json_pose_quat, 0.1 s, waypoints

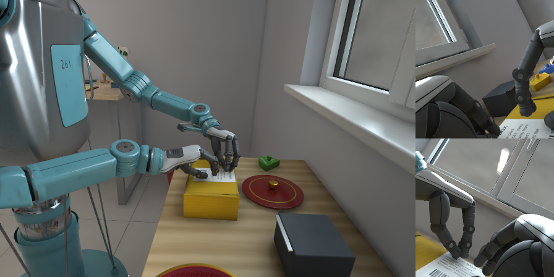R 484 -116 808, 67 21 -72, 75 -16 65, 12, tips 16 35 124, 21 62 125, 4 62 125. L 547 -85 807, 6 -60 -80, -55 64 -53, 0, tips 14 -41 122, 22 -50 125, 4 -48 125. Base. Camera 377 -707 1134, 16 92 -35, 99 -15 4
{"right": {"position": [0.484, -0.116, 0.808], "rotation": [0.160, 0.679, 0.630, 0.342], "gripper": 0.012, "thumb": [0.016, 0.035, 0.124], "index": [0.021, 0.062, 0.125], "middle": [0.004, 0.062, 0.125]}, "left": {"position": [0.547, -0.085, 0.807], "rotation": [0.063, 0.285, -0.904, 0.312], "gripper": 0.000, "thumb": [0.014, -0.041, 0.122], "index": [0.022, -0.050, 0.125], "middle": [0.004, -0.048, 0.125]}, "base": [0.000, 0.000, 0.000]}

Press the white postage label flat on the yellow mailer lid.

{"right": {"position": [0.473, -0.114, 0.805], "rotation": [0.159, 0.680, 0.630, 0.340], "gripper": 0.021, "thumb": [0.014, 0.025, 0.126], "middle": [0.004, 0.062, 0.126]}, "left": {"position": [0.546, -0.084, 0.801], "rotation": [0.065, 0.287, -0.905, 0.308], "thumb": [0.013, -0.042, 0.122], "index": [0.021, -0.048, 0.125], "middle": [0.004, -0.047, 0.125]}}
